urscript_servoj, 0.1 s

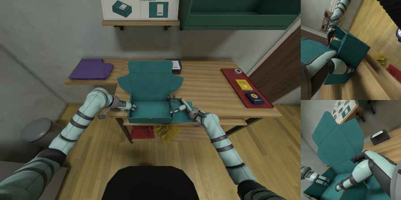R joints 11 25 -10 105 108 -44 23, 473 -107 858, -1 99 -13, 100 2 9, 79, tips 15 -6 104, 18 85 106, 5 86 106. L joints 31 32 -18 108 88 -92 -28, 475 127 799, 29 -2 -96, -2 100 -2, 5, tips 9 -45 103, 18 -61 104, 3 -62 104. Torso joints 201. Base. Head 0 43. Camera 159 -1 1314, 61 0 -80, 0 -100 0
servoj([0.1978, 0.4409, -0.1663, 1.8258, 1.8852, -0.7628, 0.4080]) # right
rq_move(4) # right
set_thumb([0.015, -0.006, 0.104]) # right
set_index([0.018, 0.085, 0.106]) # right
set_middle([0.005, 0.086, 0.106]) # right
servoj([0.5351, 0.5558, -0.3215, 1.8864, 1.5363, -1.6045, -0.4968]) # left
rq_move(241) # left
set_thumb([0.009, -0.045, 0.103]) # left
set_index([0.018, -0.061, 0.104]) # left
set_middle([0.003, -0.062, 0.104]) # left
set_torso([0.201])
set_base([0.000, 0.000, 0.0000])
set_head([0.0005, 0.7468])

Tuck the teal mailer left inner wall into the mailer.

servoj([0.2000, 0.4460, -0.1656, 1.8327, 1.8825, -0.7609, 0.4187]) # right
rq_move(1) # right
set_thumb([0.013, -0.007, 0.104]) # right
set_index([0.017, 0.085, 0.106]) # right
set_middle([0.003, 0.086, 0.106]) # right
servoj([0.5354, 0.5578, -0.3229, 1.8985, 1.5222, -1.5956, -0.5009]) # left
rq_move(255) # left
set_thumb([0.014, -0.060, 0.095]) # left
set_index([0.018, -0.053, 0.103]) # left
set_middle([0.003, -0.060, 0.103]) # left
set_torso([0.199])
